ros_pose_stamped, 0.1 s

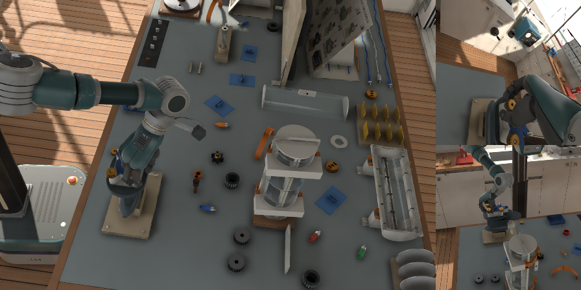R 511 -408 239, -6 7 -100, -61 -79 -2, 28, tips 15 27 125, 24 68 126, 6 72 126, -10 40 67, -21 39 60. Camera 597 -1042 1163, 8 62 -78, 100 -3 9
pose: {position: {x: 0.5108, y: -0.4083, z: 0.2390}, orientation: {x: -0.945, y: 0.324, z: 0.039, w: 0.025}}
gripper: {position: 0.0278}
thumb: {thumb_x: 0.0150, thumb_y: 0.0268, thumb_z: 0.1247}
index: {index_x: 0.0239, index_y: 0.0676, index_z: 0.1257}
middle: {middle_x: 0.0065, middle_y: 0.0717, middle_z: 0.1264}
ring: {ring_x: -0.0096, ring_y: 0.0400, ring_z: 0.0665}
little: {little_x: -0.0212, little_y: 0.0394, little_z: 0.0598}

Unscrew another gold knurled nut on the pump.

pose: {position: {x: 0.4949, y: -0.4030, z: 0.2372}, orientation: {x: -0.946, y: 0.323, z: -0.005, w: -0.003}}
gripper: {position: 0.0247}
thumb: {thumb_x: 0.0147, thumb_y: 0.0266, thumb_z: 0.1245}
index: {index_x: 0.0235, index_y: 0.0671, index_z: 0.1259}
middle: {middle_x: 0.0065, middle_y: 0.0657, middle_z: 0.1254}
ring: {ring_x: -0.0096, ring_y: 0.0399, ring_z: 0.0664}
little: {little_x: -0.0210, little_y: 0.0394, little_z: 0.0598}
